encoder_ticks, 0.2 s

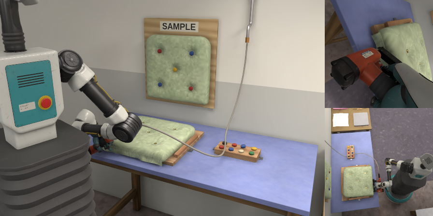R joints -35 29 119 -5 -92 62, 155 -416 25, -44 -3 -90, 53 -81 -23, 27, tips 24 40 90, 15 119 118, 5 46 83, -11 43 78, -26 44 60. Torso joints 451. Base. Camera -1067 377 749, 67 -66 -32, -70 -71 -1
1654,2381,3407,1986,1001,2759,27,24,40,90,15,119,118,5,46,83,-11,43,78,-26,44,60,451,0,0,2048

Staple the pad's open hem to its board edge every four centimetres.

1670,2399,3398,2006,973,2801,19,20,46,80,14,104,121,6,43,73,-10,40,62,-22,36,60,451,0,0,2048
